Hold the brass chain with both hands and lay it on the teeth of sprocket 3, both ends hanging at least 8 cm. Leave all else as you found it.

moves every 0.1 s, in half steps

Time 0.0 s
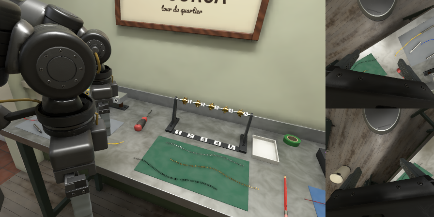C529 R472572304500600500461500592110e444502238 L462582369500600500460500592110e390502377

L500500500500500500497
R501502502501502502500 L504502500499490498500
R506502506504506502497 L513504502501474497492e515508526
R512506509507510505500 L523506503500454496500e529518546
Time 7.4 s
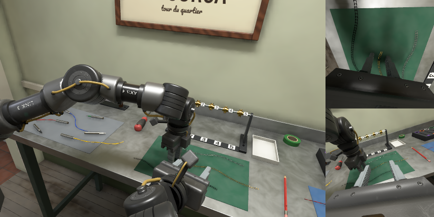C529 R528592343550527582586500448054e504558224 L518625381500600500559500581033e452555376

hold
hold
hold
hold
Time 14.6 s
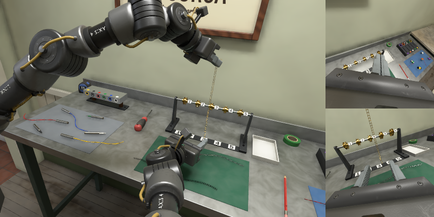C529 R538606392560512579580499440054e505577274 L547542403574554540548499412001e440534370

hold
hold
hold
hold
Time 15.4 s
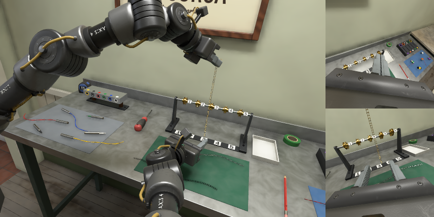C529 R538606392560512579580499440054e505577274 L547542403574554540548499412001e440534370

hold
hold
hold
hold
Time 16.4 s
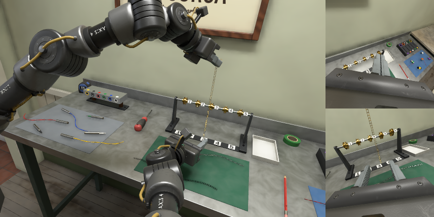C529 R538606392560512579580499440054e505577274 L547542403574554540548499412001e440534370

hold
hold
hold
hold
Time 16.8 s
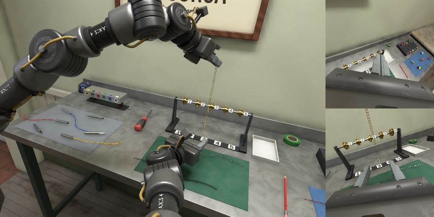C529 R538606392560512579580499440054e505577274 L547542403574554540548499412001e440534370

hold
hold
hold
hold
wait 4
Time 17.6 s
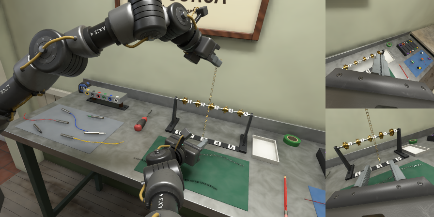C529 R538606392560512579580499440054e505577274 L547542403574554540548499412001e440534370

R511502515
R523506531
R532512546e484516549
R536514551
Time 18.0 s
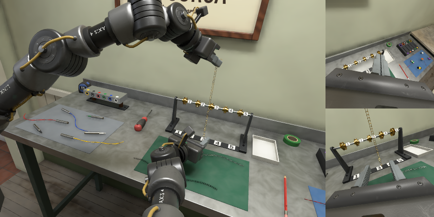C529 R542608397560512579580500440054e504579279 L547542403574554540548499412001e440533370

R532510546
R525506534
R515504517
R506500506
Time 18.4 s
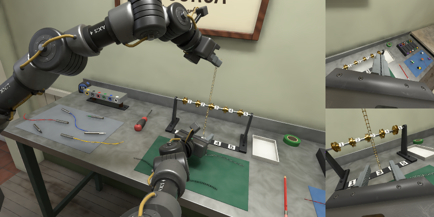C529 R547609404560512579580499440054e500582287 L547542403574554540548499412001e439533371

hold
R500498500502500499460
R500500500502500499460
R500500500500500500460
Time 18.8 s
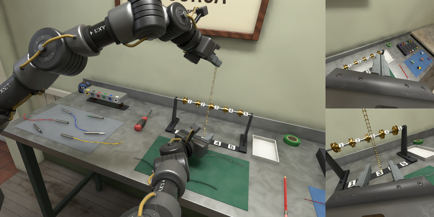C529 R548609404560511579580500440043e500583287 L547542403574554540548499412001e440533371

R499500498500500500460
R499498498500500500472
R500500500
hold
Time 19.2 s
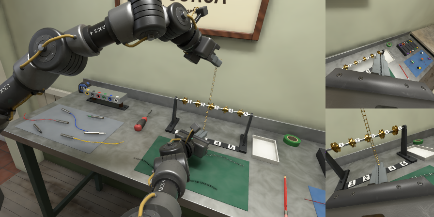C529 R548609404560511579580500440000e500583287 L547542403574554540548499412001e440533371

hold
hold
hold
hold
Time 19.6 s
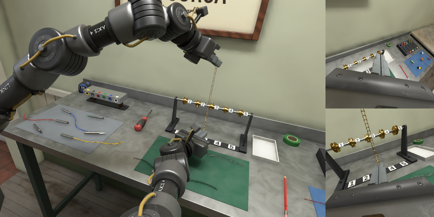C529 R548609404560512579580500440000e500583287 L547542403574554540548499412001e440533371

hold
hold
hold
hold
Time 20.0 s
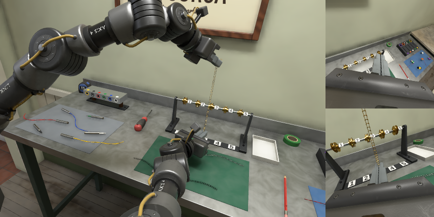C529 R548609404560512579580500440000e500583287 L547542403574554540548499412001e440533371

R500500500 L502502508502500499500
R501500502 L507506519502500496500
R503502505 L513512534504500495500
R503502510 L517516545503500494500e510520529
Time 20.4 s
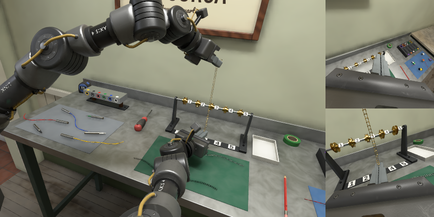C529 R548609405560512579580500440000e500583287 L549543406575552541548499412001e439533374

R504502511 L521520555505498493500e515528533
R506502510 L523522563504498491500
R506502510 L526522568506498490500
R504504511 L526522568506500490500
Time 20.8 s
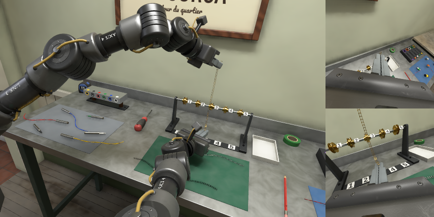C529 R549610407560512579580500440000e499584290 L553548418577546543549499413001e442539381

R505504509 L525520562507500492500
R504504507 L522516554505500493500
R504500507 L518514543505498493500
R503500505 L514510536503498494500
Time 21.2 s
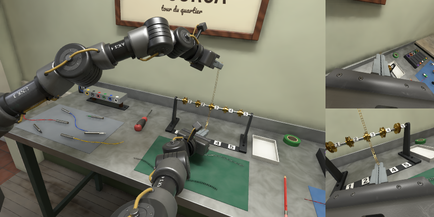C529 R550611409560512579580500440000e498586292 L558551429579541545549500413001e445545385

R502500503 L511506526
R501502502 L508506518502500496500
R501502502 L505502509
hold
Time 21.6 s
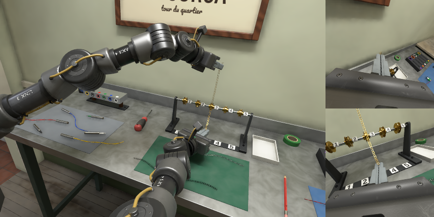C529 R550611409560512579580500439000e497586293 L559553434580538546550500413001e446549387

hold
hold
hold
hold
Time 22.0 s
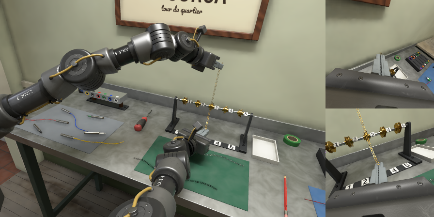C529 R550611409560512579580500440000e497586293 L559553434580538546550500413001e446549387

hold
hold
hold
hold
